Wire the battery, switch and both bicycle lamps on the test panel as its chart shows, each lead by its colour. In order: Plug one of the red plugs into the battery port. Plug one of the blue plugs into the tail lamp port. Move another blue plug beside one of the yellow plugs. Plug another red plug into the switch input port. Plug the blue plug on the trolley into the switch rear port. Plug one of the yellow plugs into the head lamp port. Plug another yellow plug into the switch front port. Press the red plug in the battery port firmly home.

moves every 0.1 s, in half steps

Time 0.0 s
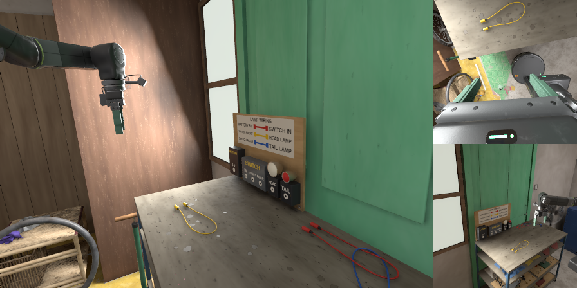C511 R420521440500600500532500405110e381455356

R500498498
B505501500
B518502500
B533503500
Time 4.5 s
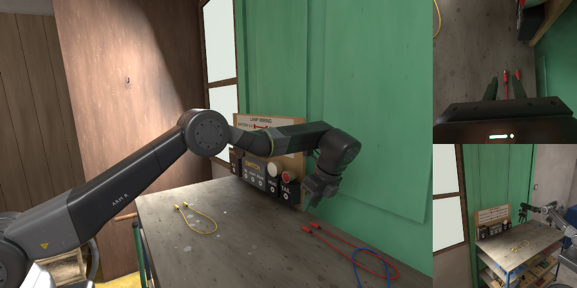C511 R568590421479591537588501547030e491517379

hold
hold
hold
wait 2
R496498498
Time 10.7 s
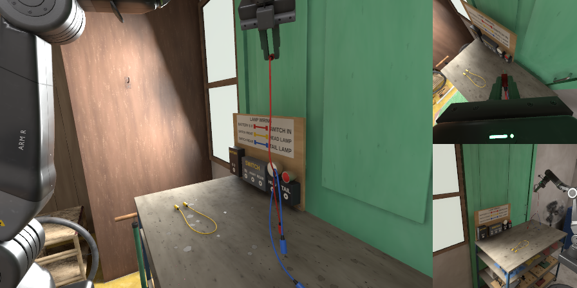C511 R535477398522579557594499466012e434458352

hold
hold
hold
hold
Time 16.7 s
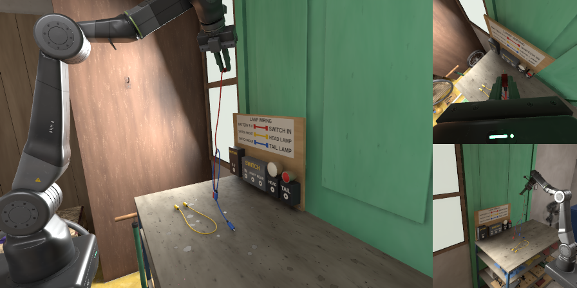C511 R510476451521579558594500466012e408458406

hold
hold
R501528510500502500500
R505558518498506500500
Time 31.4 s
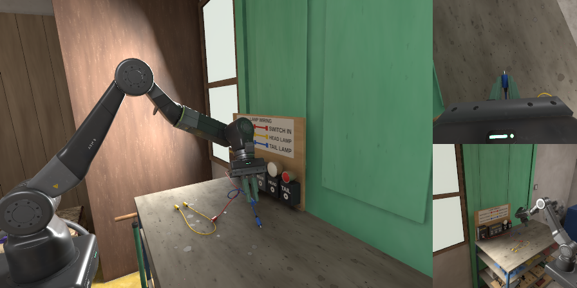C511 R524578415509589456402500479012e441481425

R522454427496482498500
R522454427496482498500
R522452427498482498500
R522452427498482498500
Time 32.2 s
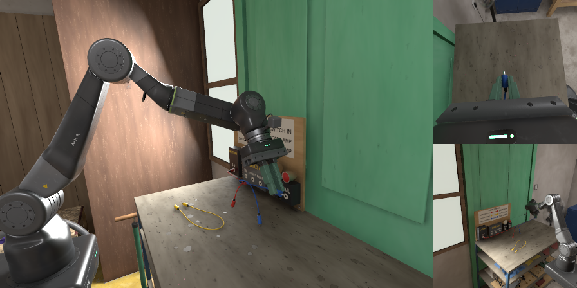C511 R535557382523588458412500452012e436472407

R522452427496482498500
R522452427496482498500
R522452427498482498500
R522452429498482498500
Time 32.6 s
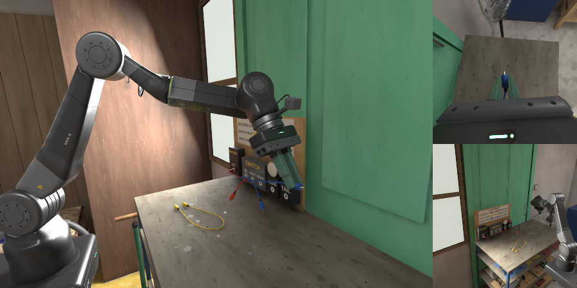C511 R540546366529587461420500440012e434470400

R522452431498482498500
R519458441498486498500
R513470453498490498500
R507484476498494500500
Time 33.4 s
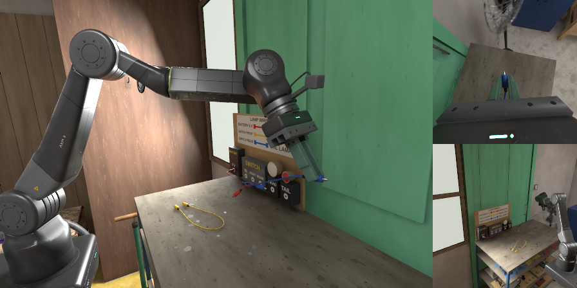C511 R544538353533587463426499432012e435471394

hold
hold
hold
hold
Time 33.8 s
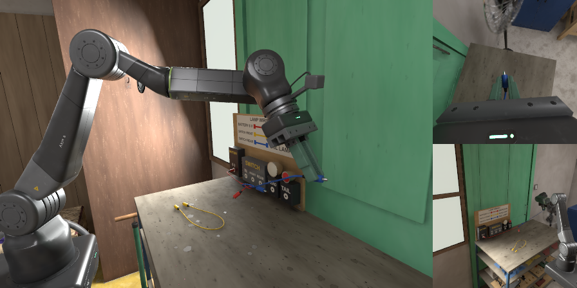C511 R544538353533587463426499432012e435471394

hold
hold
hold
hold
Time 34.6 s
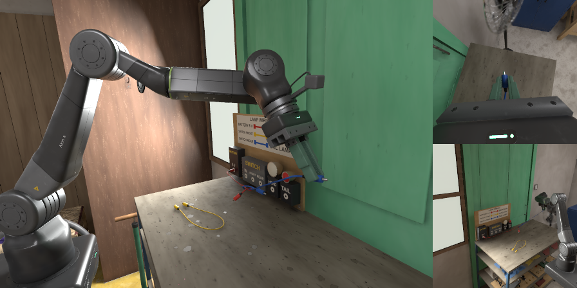C511 R544538353533587463426499432012e435471394

hold
hold
hold
hold
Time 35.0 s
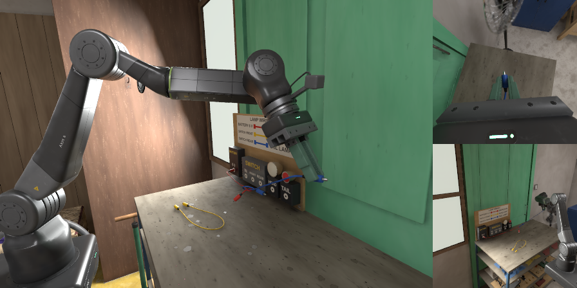C511 R544538353533587463426499432012e435471394

hold
R500510492500500498500
R503522484
R507526480
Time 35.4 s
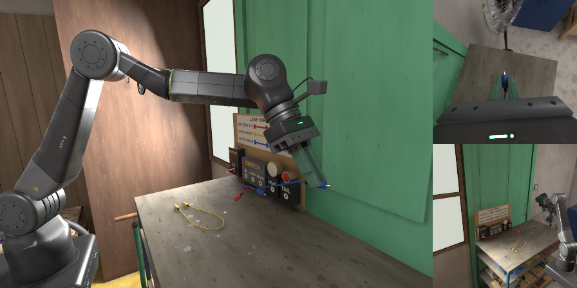C511 R545541352534586463426500432012e436472393

R507524480
R505524480
R505524480
R505526480
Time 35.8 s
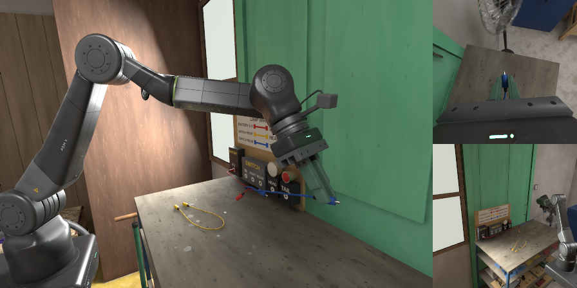C511 R547547346534586463426500432012e439474391

R505526480
R505524480
R507524480
R505524480
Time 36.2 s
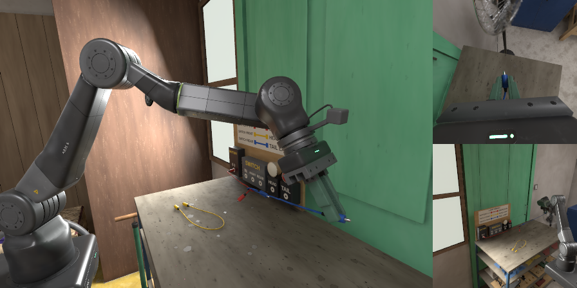C511 R549553342534587463426500432012e443477388

R505524480
R505524480
R505522480
R501512488
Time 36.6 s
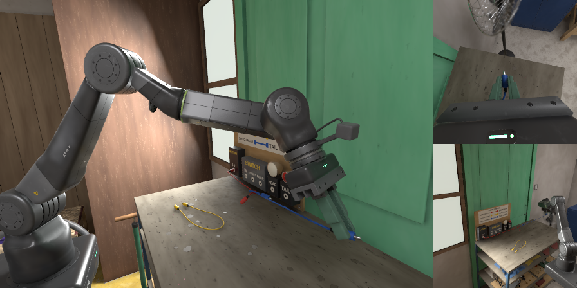C511 R551558337534587463426500432012e446480386

hold
hold
hold
hold
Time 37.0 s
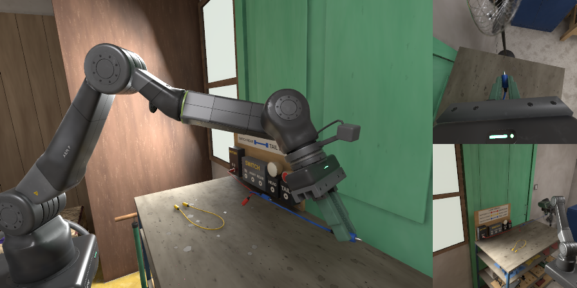C511 R551558337534587463426500432012e446480386

hold
hold
hold
hold
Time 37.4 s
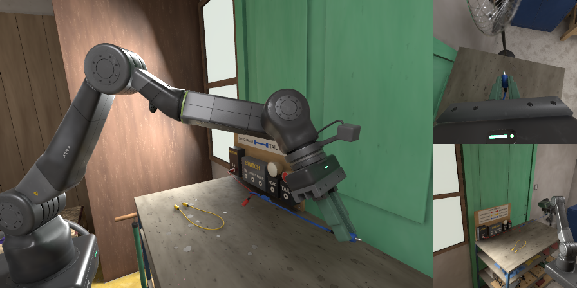C511 R551558337534586463426500432012e446480386

hold
hold
hold
hold
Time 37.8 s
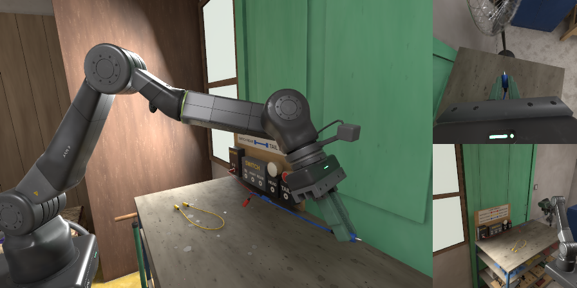C511 R551558337534586463426500432012e446480386

hold
hold
hold
hold
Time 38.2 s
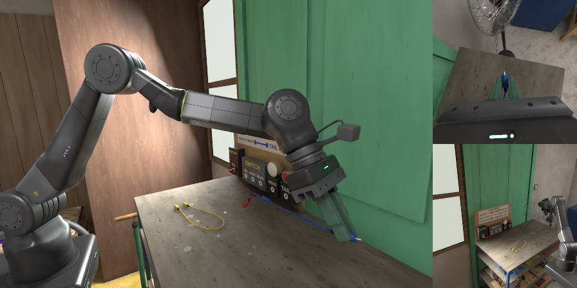C511 R551558337534586463426500432012e446480386

hold
hold
hold
hold
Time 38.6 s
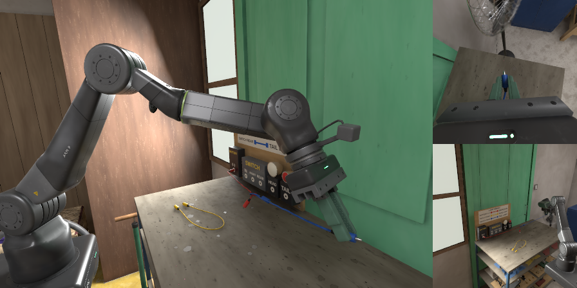C511 R551558337534586463426500432012e446480386

hold
hold
hold
hold
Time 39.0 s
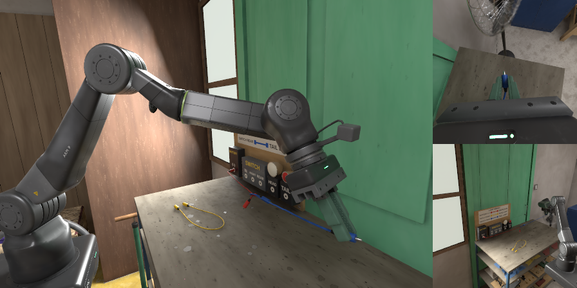C511 R551558337534586463426500432012e446480386

hold
hold
hold
hold
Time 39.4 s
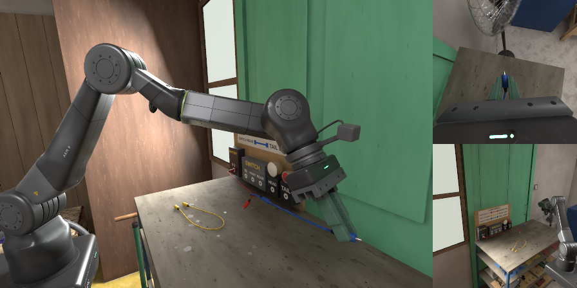C511 R551558337534586463426500432012e446480386

hold
hold
hold
hold
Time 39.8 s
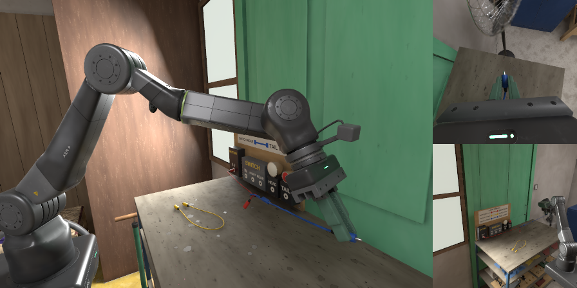C511 R551558337534586463426500432012e446480386

hold
hold
R505506524
R513514547
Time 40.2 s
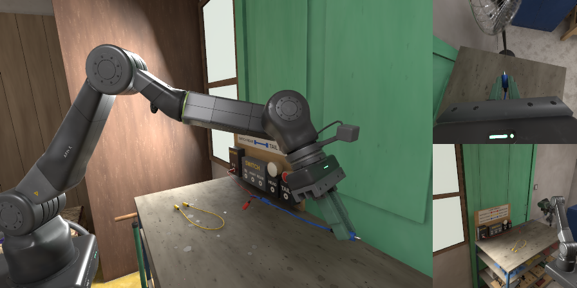C511 R552559340534586463426500432012e446480386

R520520567
R522522575
R525522579
R525522579
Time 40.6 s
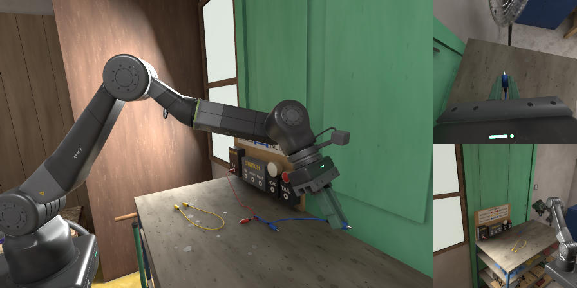C511 R558564356534586463426500432012e451484394

R525524579
R525524579
R525522579
R523522577
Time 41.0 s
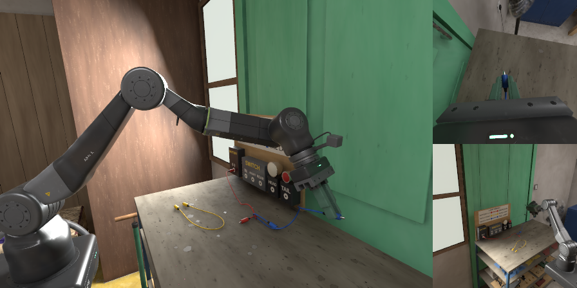C511 R564570374534586463426500432012e456490402

R518520563502498500500
R510512541
R498496502
R484482467
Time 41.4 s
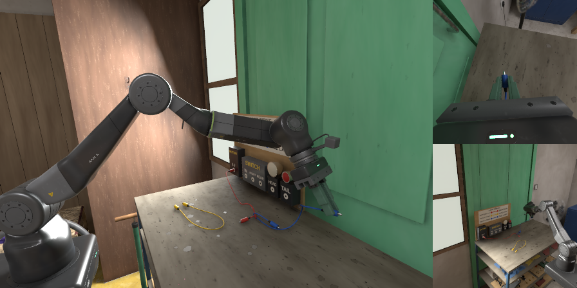C511 R566571379534587464427500432012e458493406

R474470441
R470466430
R468466428
R468466428
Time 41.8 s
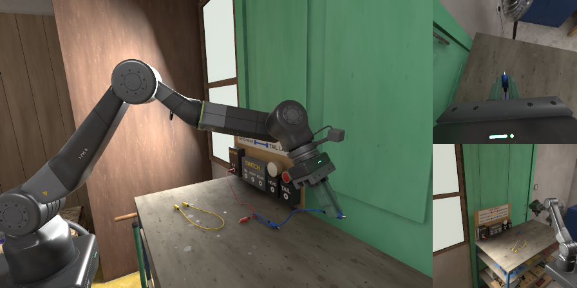C511 R559564363534587464427501432012e452486398

R470466430
R470468434
R475472443
R479476453
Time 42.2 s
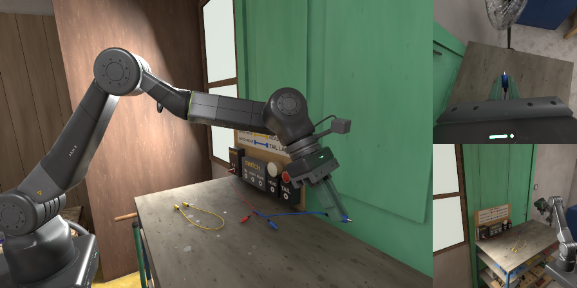C511 R554557349534587464427501432012e447481392

R479478457
R480480459
R482482461
R484484467
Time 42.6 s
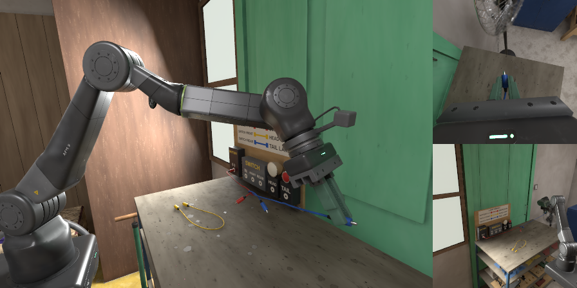C511 R550553340534587464427501432012e444479387

R489490481
hold
hold
hold
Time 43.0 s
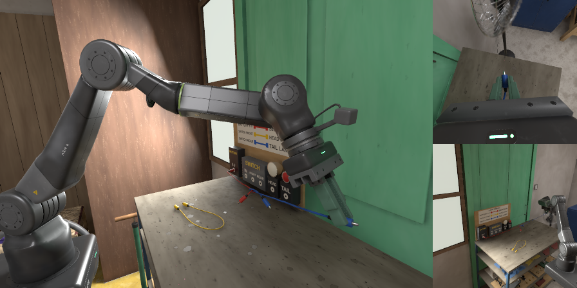C511 R550552338534587464427501432012e444478386

hold
hold
hold
hold
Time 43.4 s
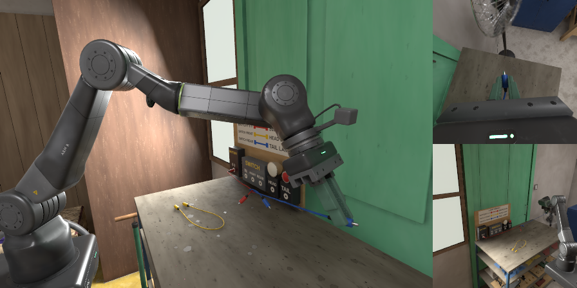C511 R550552338534587464427501432012e444478386

hold
hold
hold
hold
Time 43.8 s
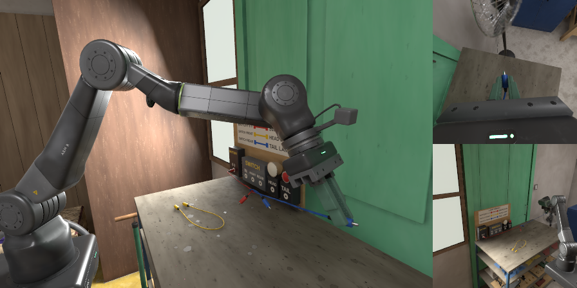C511 R550552338534587464427501432012e444478386

hold
hold
hold
hold
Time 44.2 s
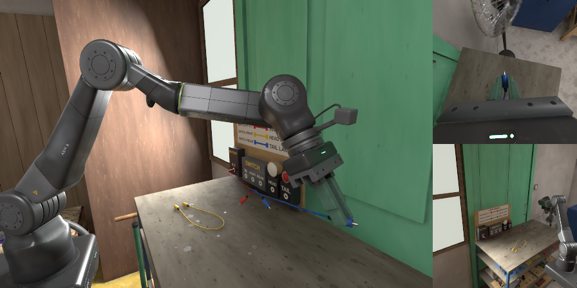C511 R550552338534587464427501432012e444478386

hold
hold
hold
hold
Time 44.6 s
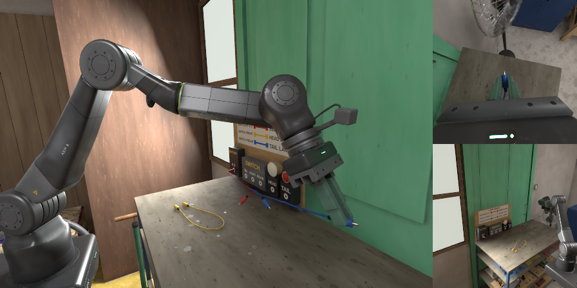C511 R550552338534587464427501432012e444478386

hold
hold
hold
hold
hold
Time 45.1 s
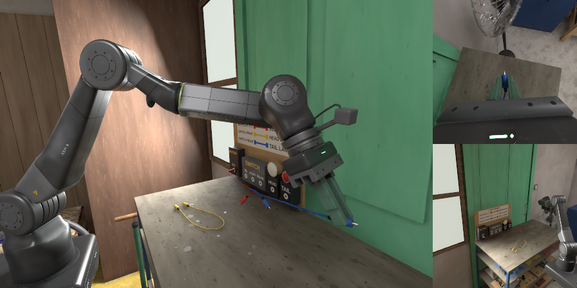C511 R550552338534587464427501432012e444478386

hold
R478514507
R455530517498498502500
R439540524500496502500
